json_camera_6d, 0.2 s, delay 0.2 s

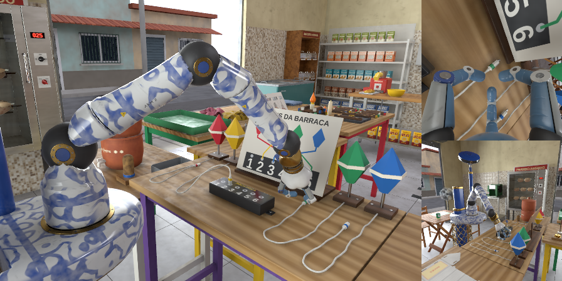R 296 175 966, 37 67 65, 93 -20 -32, 28, tips 0 -21 132, 19 11 132, -20 12 132. Base. Camera 1278, 1 -96 -27
{"arm": {"position": [0.296, 0.175, 0.966], "rotation": [0.077, -0.717, 0.692, 0.927, -0.205, -0.316], "gripper": 0.028, "thumb": [0.000, -0.021, 0.132], "index": [0.019, 0.011, 0.132], "middle": [-0.020, 0.012, 0.132]}, "base": [0.000, 0.000, 0.000]}

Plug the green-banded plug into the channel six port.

{"arm": {"position": [0.311, 0.202, 0.992], "rotation": [0.093, -0.715, 0.693, 0.921, -0.203, -0.332], "gripper": 0.027, "thumb": [0.000, -0.022, 0.133], "index": [0.019, 0.011, 0.133], "middle": [-0.019, 0.011, 0.133]}, "base": [0.000, 0.000, 0.000]}
